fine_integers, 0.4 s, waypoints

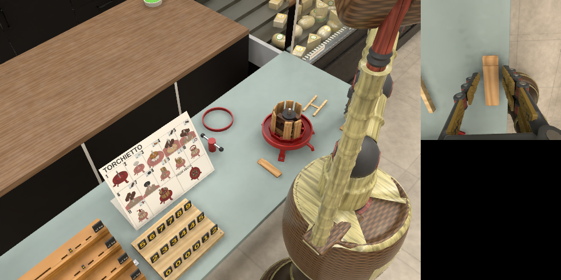R 336 -545 29, 0 -1 -100, -100 -9 0, 48. Base. Camera -272 726 1415, 52 -38 -76, -64 -77 -5
33642,-54483,2930,23091,-21202,20,4807,0,0,0

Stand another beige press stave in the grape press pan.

33596,-54489,2504,23244,-21162,73,2111,14,39,0
